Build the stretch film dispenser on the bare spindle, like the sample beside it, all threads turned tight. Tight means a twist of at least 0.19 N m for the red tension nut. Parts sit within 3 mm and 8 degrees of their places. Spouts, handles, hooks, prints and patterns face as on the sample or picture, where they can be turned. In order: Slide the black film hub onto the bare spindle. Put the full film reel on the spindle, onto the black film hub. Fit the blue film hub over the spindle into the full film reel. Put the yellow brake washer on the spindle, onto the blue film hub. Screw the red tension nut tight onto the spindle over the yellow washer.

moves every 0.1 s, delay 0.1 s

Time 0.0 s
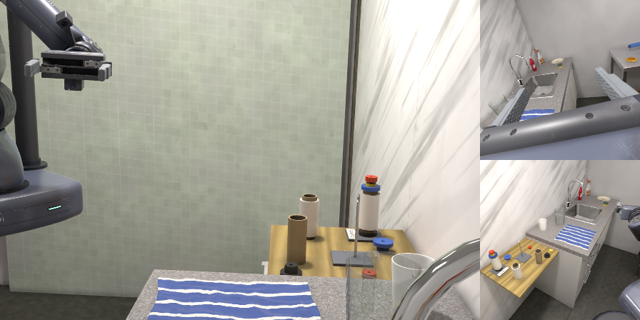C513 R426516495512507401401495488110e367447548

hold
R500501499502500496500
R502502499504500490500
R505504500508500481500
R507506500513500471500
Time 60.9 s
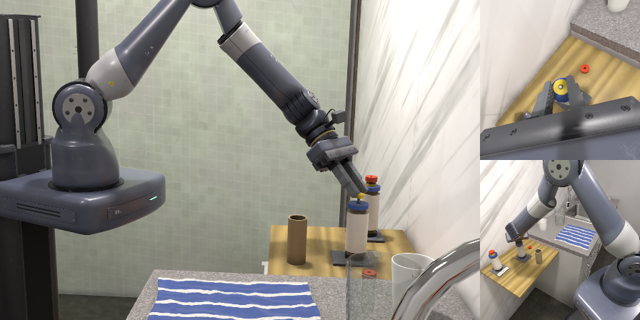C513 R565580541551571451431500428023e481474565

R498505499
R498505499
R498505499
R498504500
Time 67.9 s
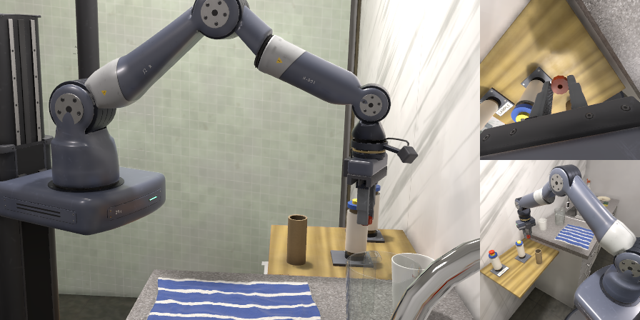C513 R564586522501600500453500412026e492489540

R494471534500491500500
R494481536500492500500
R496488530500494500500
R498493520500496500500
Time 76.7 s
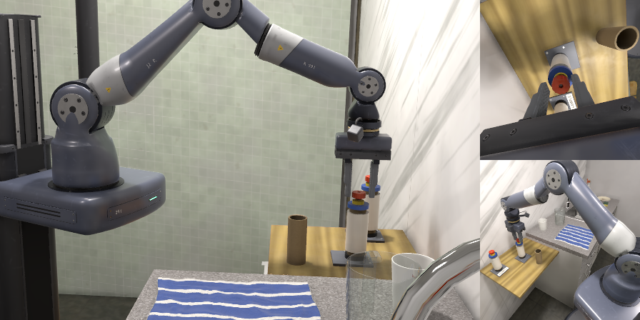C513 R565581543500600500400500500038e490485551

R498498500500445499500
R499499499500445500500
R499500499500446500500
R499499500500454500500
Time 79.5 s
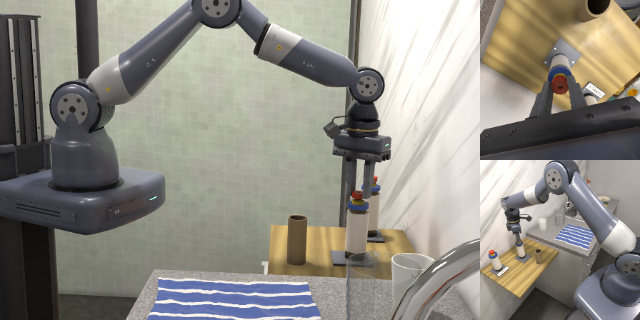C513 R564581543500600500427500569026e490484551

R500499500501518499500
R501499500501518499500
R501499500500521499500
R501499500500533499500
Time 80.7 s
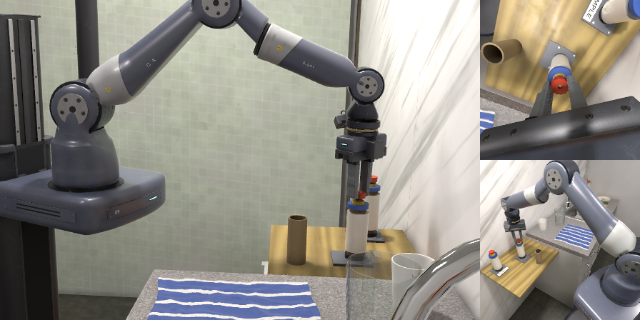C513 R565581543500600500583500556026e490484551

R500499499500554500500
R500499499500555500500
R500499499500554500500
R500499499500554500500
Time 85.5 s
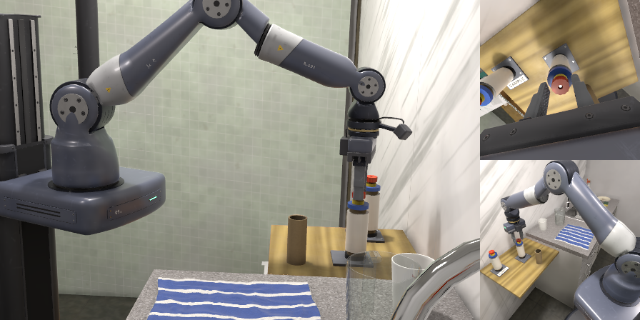C513 R565582543500600500470500404038e490485551

hold
R498499500500502500473
R498499500500506500500
R499499499500518499500
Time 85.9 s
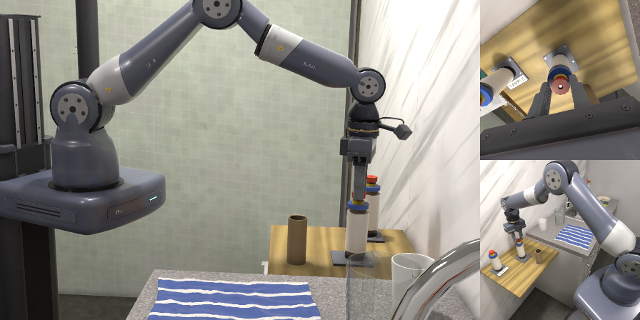C513 R565582543500600500468500405028e490485551

R499498500500531499500
R499498500500542500500
R499498500500550500500
R499498500500553499500
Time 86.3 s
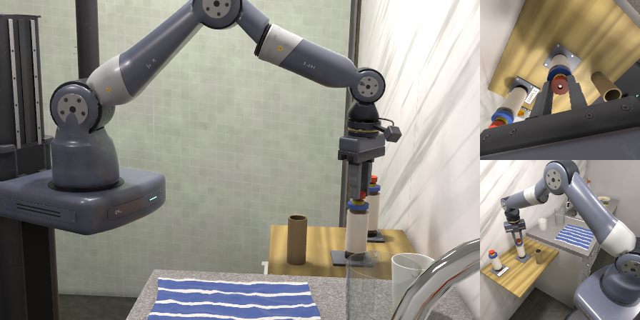C513 R565582542500600500425500433026e490485551

R499498500500553499500
R499499500500554499500
R500499501500553499500
R500498501500540499500
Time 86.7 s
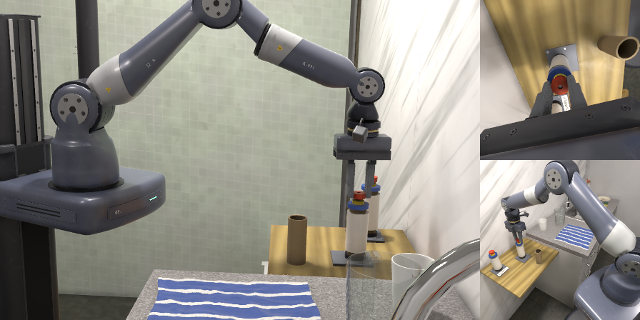C513 R565582542500600500400500508026e490485551

R500498501500526500500
R500498500500519500500
R500498500500518499500
R500498500500518499500
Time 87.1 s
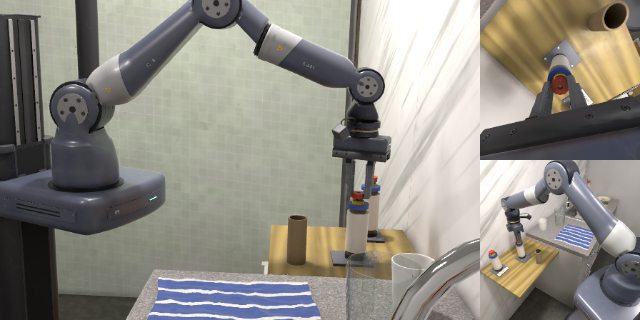C513 R565582542500600500411500546026e490485551

R500498501500520499500
R501498501500533499500
R501498500500544499500
R501498500500538499500
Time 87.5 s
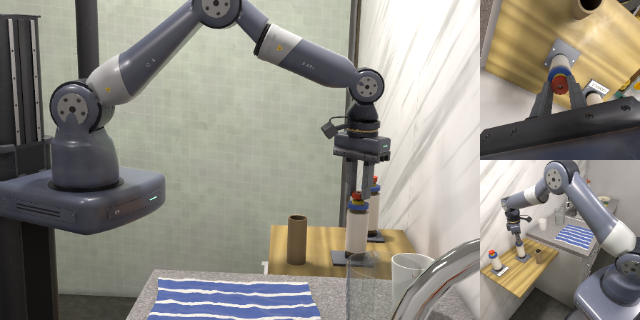C513 R564582543500600500438500579026e490485551

R501498500500525499500
R501498500500519499500
R501498500500518499500
R501498500500518499500
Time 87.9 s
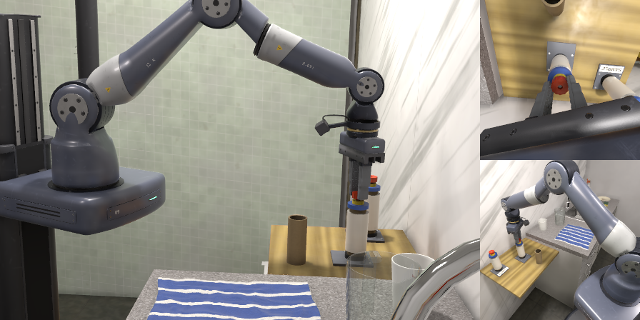C513 R564582543500600500473500596026e490485551

R501498500500521499500
R501498500500533499500
R501498500500546499500
R501498499500553499500
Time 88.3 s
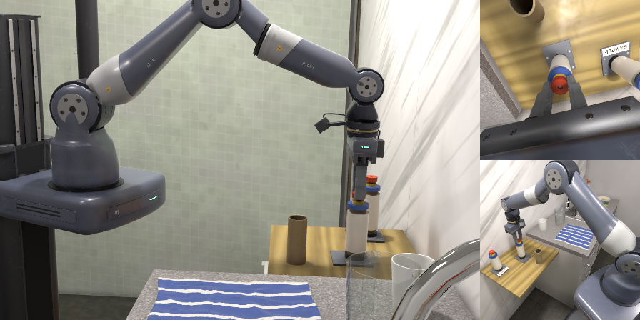C513 R564582543500600500516500599026e490485551

R501498499500554499500
R501498499500555499500
R501499499500555499500
R501498499500555499500
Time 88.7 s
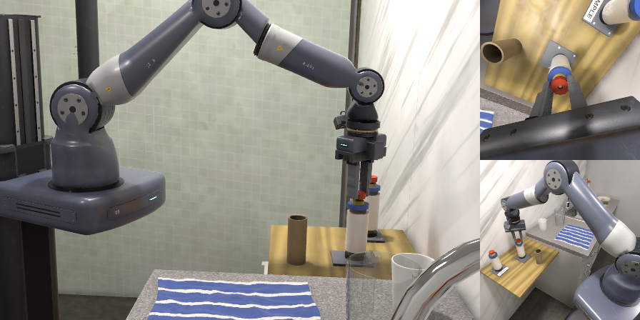C513 R564582543500600500582500557026e490485551

R501498499500554500500
R500498499500555500500
R500498498500554500500
R500498498500555500500
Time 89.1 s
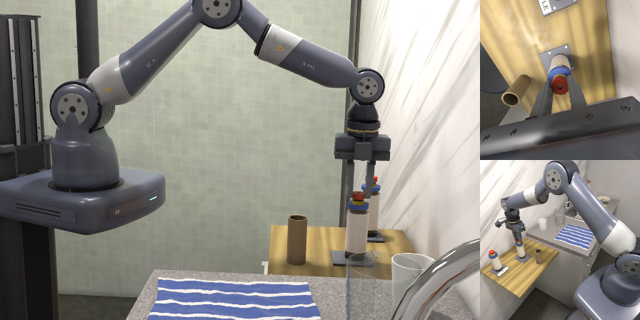C513 R565582543500600500598500478026e490485551

R500498498500555500500
R499498499500555500500
R499498499500553500500
R499498499500547500500
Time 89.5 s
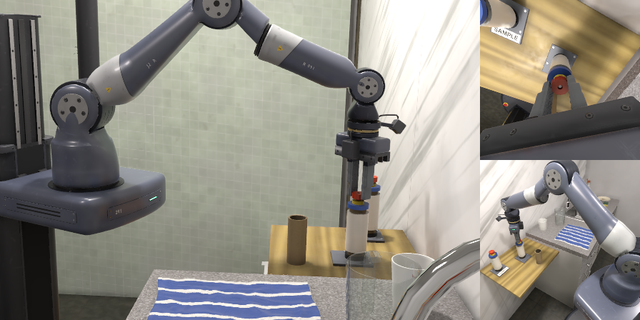C513 R565582543500600500551500414026e490485551

R499498499500536500500
R499498499500521500500
R499498499500508500500
hold
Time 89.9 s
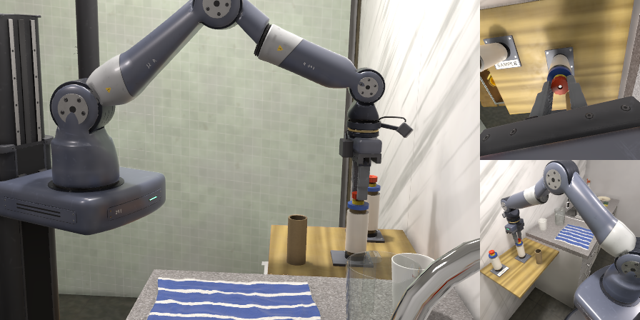C513 R565582543500600500509500400026e490485551

hold
R499498499500497500512
R499498499500493500500
R498499500500482500500
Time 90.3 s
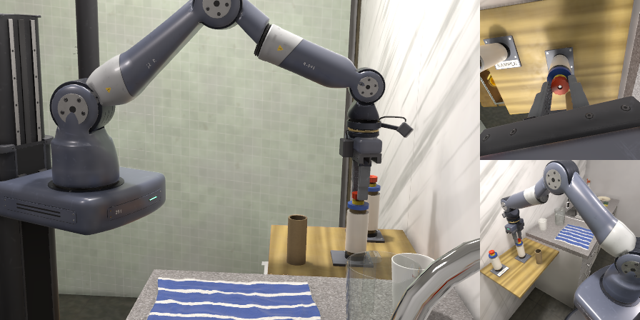C513 R565582543500600500511500401034e490485551

R498500500500470500500
R498499500500457500500
R499499500500449500500
R499499500500447500500
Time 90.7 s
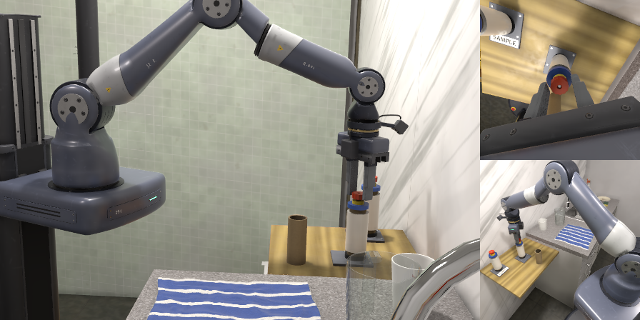C513 R565582543500600500558500419038e490485551

R499499500500446500500
R498499500500445500500
R498499500500445500500
R499499499500446500500
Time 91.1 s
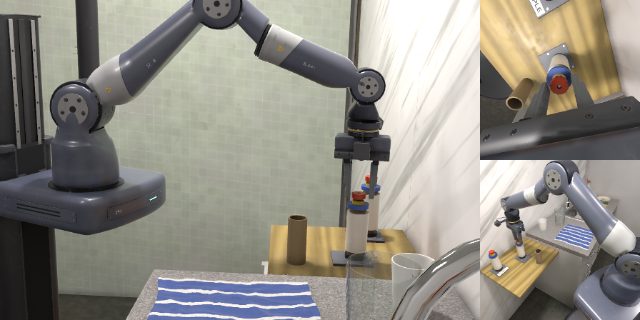C513 R565582543500600500599500487038e490485551

R499499499500446500500
R499499499500446500500
R499499500500445500500
R498499500500446500500
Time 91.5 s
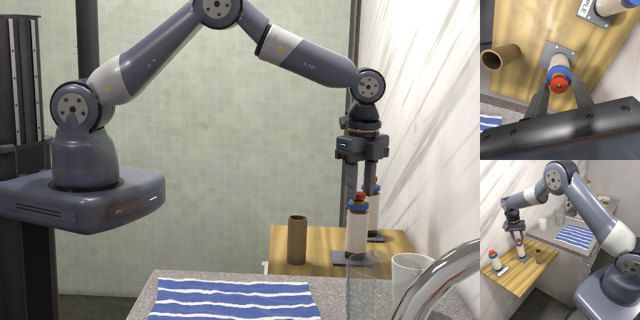C513 R565582543500600500577500563038e490485551

R498499500500446500500
R499498500500446500500
R499499500500445500500
R499499500500445500500
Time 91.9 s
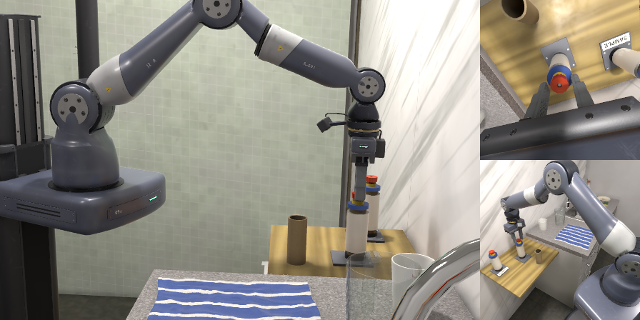C513 R565582543500600500507500600038e490485551

R499499499500446500500
R499499499500445500500
R498499500500446500500
R498499500500446500500
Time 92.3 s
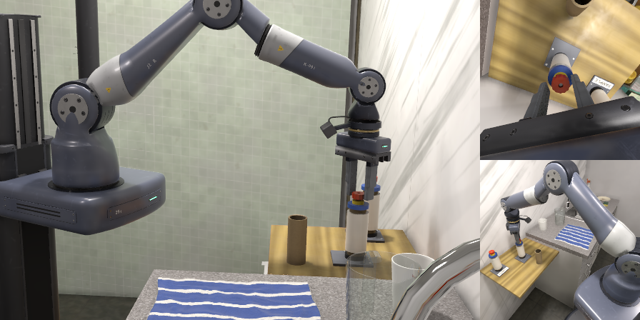C513 R565582543500600500432500573038e490485551

R499499500500446500500
R499499499500445500500
R499499499500446499500
R498499500500446499500
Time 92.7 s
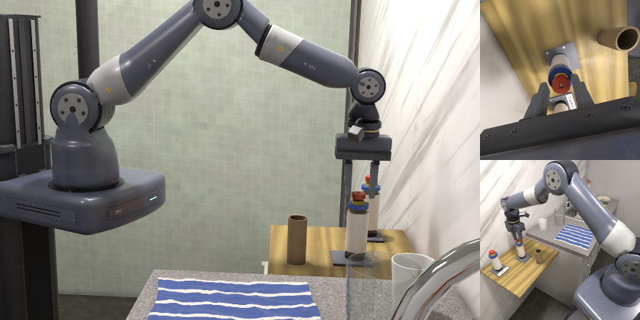C513 R565582543500600500400500500038e490485551

R498498500500445500500
R499499500500446500500
R499499499500446500500
R499499500500453500500
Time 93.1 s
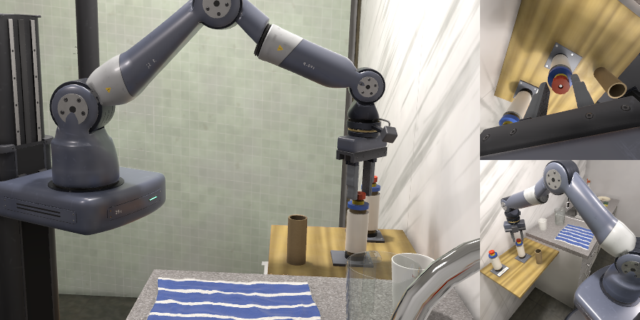C513 R565582543500600500432500427038e490485551

R499499500500464500500
R499499500500478500500
hold
hold
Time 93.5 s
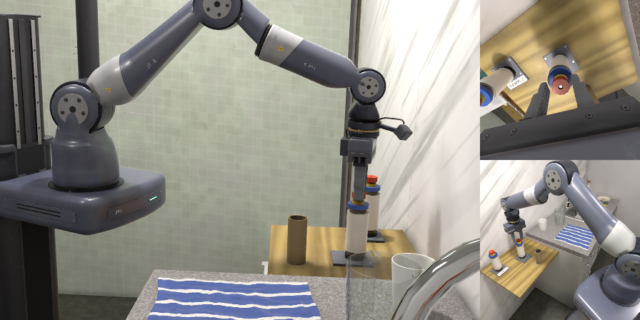C513 R565582543500600500470500404038e490485551

hold
R498499500500503499473
R498499500500507499500
R499499499500518500500
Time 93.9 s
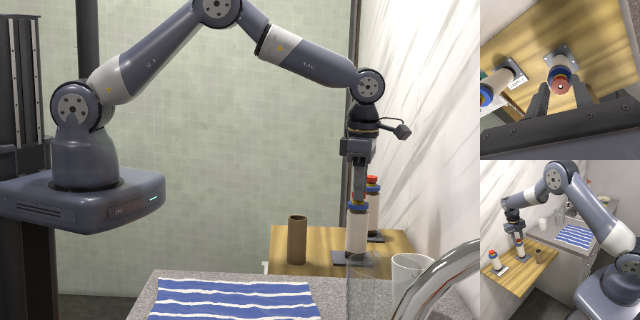C513 R565582543500600500468500405033e490485551

R499499499500530500500
R499499500500542500500
R499499500500551500500
R499499500500554500500
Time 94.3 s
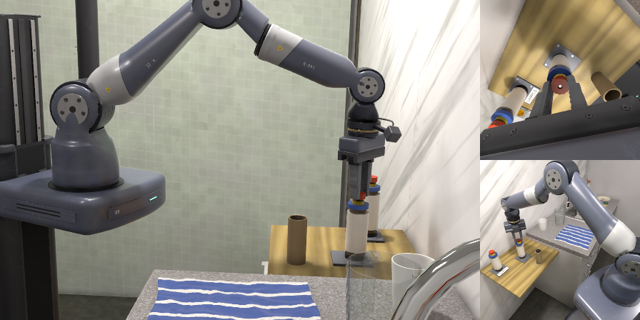C513 R565582543500600500426500433026e490485551

R499499500500554500500
R500499500500555500500
R500499500500552500500
R500499500500540500500
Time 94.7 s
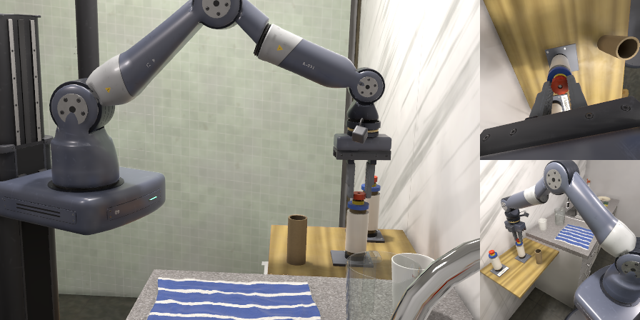C513 R565582542500600500400500509026e490485551

R500499500500525499500
R500499500500520499500
R500499500500518500500
R500499500500518500500
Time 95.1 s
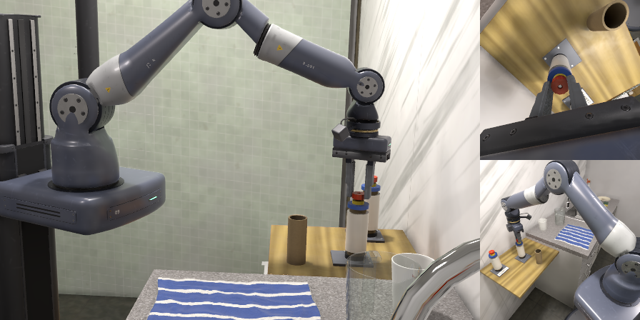C513 R565582542500600500412500547026e490485551

R501499500500518499500
R501499500500518499500
R501499500500517500500
R501499500500517500500
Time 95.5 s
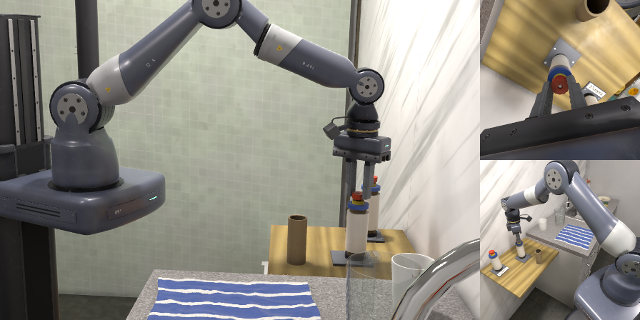C513 R564582543500600500428500569026e490485551

R501499500500518499500
R501499500500518499500
R501499500500520499500
R501499500500533499500
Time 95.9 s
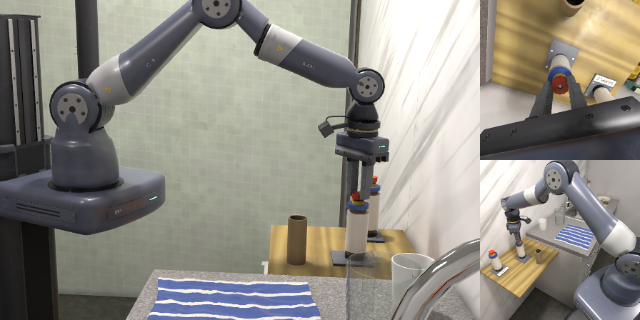C513 R564582543500600500449500586026e490485551

R501499500500547499500
R501499500500553499500
R501499500500555499500
R501499499500554499500
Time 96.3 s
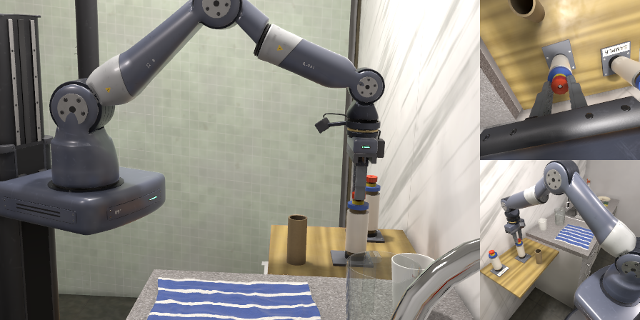C513 R564582543499600500516500599026e490485551

R501499499500554499500
R501499499500554499500
R501499499500555499500
R501499499500555499500
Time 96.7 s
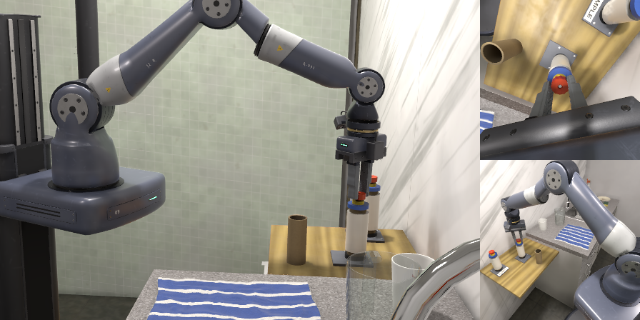C513 R565582543500600500583500556026e490485551

R501499499500554499500
R500499499500555499500
R500499499500555500500
R500499499500556500500
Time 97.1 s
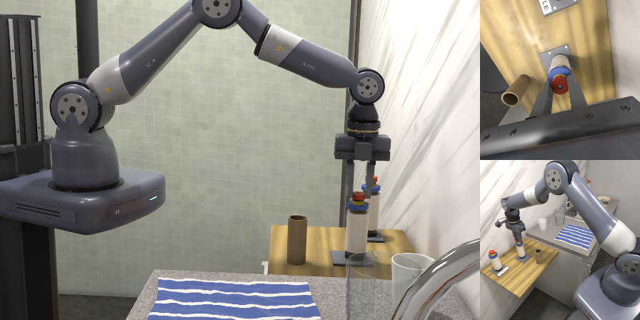C513 R565582543500600501598500478026e490485551

R499499500500483500500
hold
hold
R499499500
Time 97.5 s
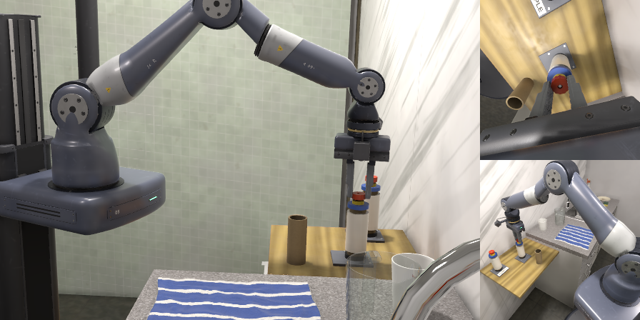C513 R565582543500600500598501482026e490485551

hold
R499499500500502499500
R499499500500506499500
R499499500500510499500
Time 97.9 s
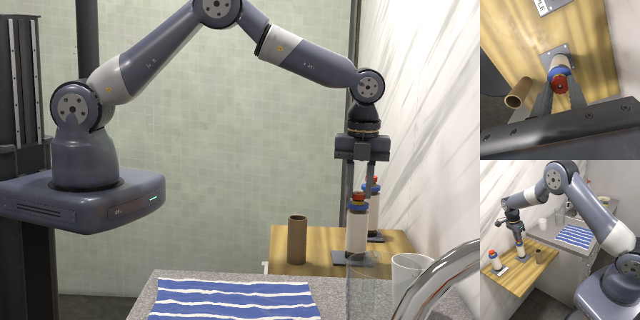C513 R565582543500600500598500481026e490485551

R499499500500512500500
R499499500500511500500
hold
hold
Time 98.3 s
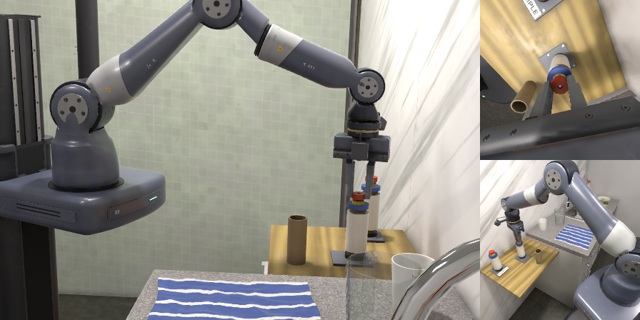C513 R565582543500600500594501467026e490485551

R499499500500502499531
hold
hold
R498499500500500500500
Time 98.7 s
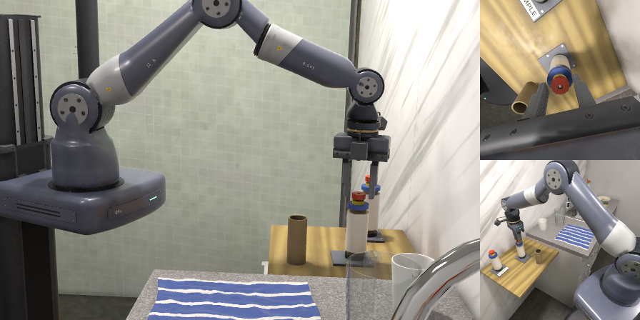C513 R565582543500600500594500466045e490485551

hold
hold
R499499499
R499494499
R498487499
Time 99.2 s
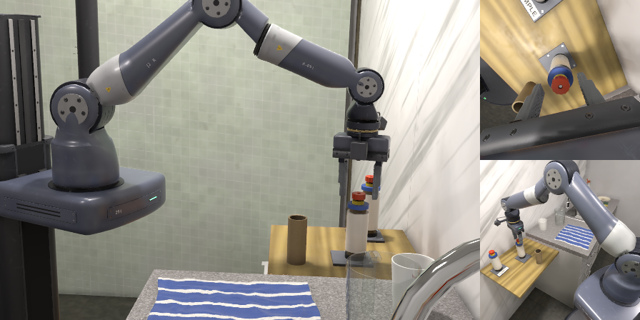C513 R565582543500600500594500466057e490484551

R494477500
R488470501
R473474503
R457482504
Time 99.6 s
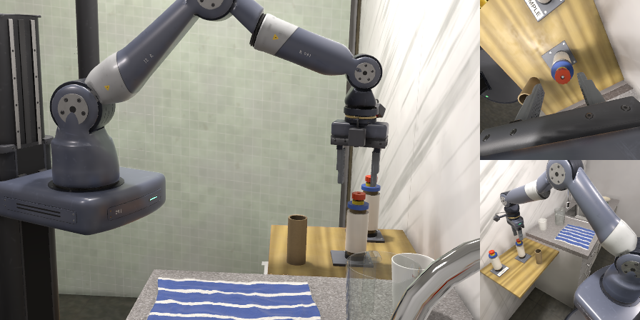C513 R562573543500600500594500466057e486479552

R450488505
R454492505
R464495504
R476496502
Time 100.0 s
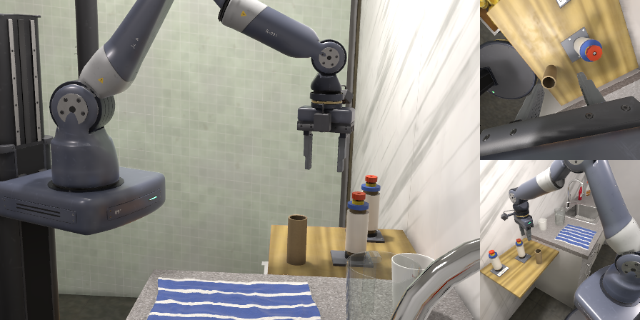C513 R544568545501600500594500466057e472466553

R488498500
hold
hold
hold
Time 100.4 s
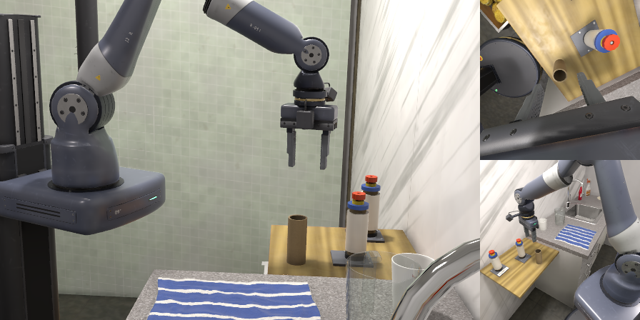C513 R537567546500600500594500466057e467462554

R499499500
hold
hold
hold
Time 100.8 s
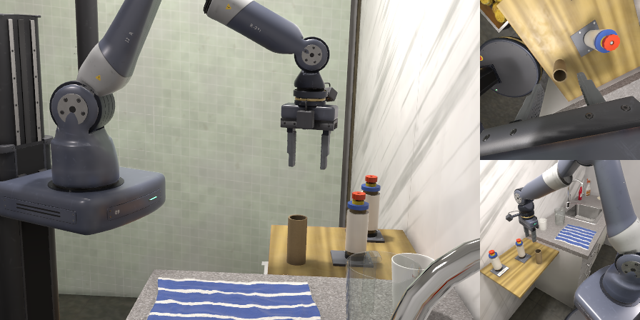C513 R537567546500600500594500466057e467462554

hold
hold
hold
hold
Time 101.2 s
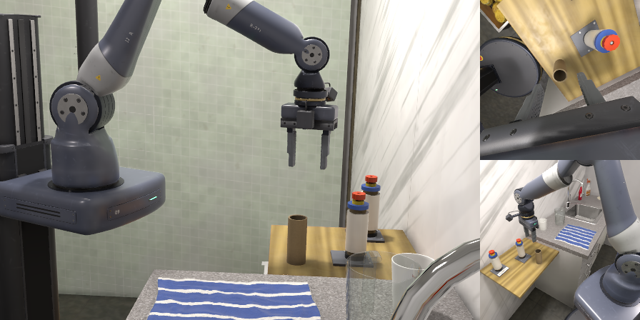C513 R537567546500600500594500466057e467462554

done
